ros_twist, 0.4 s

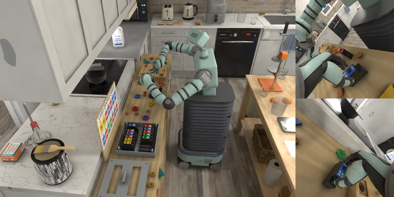R 515 -125 897, 0 0 -100, 96 -28 0, 49, tips 13 9 104, 17 71 105, 4 70 105. L 465 102 904, 0 0 -100, 37 93 0, 34, tips 13 -16 104, 18 -62 105, 3 -62 105. Base. Camera 271 1717 2012, 12 -80 -58, -99 -12 -4

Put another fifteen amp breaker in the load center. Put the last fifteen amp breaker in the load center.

right_twist: {linear: {x: -0.001, y: -0.001, z: -0.013}, angular: {x: 0.00, y: 0.00, z: 0.00}}
right_gripper: {position: 0.031}
right_thumb: {thumb_x: 0.000, thumb_y: -0.007, thumb_z: 0.000}
right_index: {index_x: 0.000, index_y: -0.015, index_z: 0.000}
right_middle: {middle_x: 0.000, middle_y: 0.000, middle_z: 0.000}
left_twist: {linear: {x: -0.001, y: -0.001, z: -0.042}, angular: {x: 0.00, y: 0.00, z: 0.00}}
left_gripper: {position: 0.021}
left_thumb: {thumb_x: 0.000, thumb_y: -0.010, thumb_z: 0.000}
left_index: {index_x: 0.000, index_y: 0.012, index_z: 0.000}
left_middle: {middle_x: 0.000, middle_y: 0.015, middle_z: 0.000}
cmd_vel: {linear: {x: 0.000, y: 0.000}, angular: {z: 0.000}}
